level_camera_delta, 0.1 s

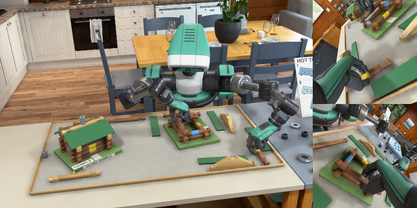R 73 724 1339, -1 100 -2, 95 1 32, 15, tips 15 32 124, 24 62 125, 6 61 125, -10 43 56, -22 42 51. L 388 786 1192, 1 100 0, 99 -1 15, 15, tips 14 -32 124, 23 -62 125, 6 -62 126, -10 -43 56, -22 -42 51. Base. Camera 1627, -2 42 91, 100 4 0

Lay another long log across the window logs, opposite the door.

R500503500500500500485t501518494i499493498m500491496r500499500l500500500 L500500500500500500485t501483495i499508498m500509496r500500500l500500500 B500500500
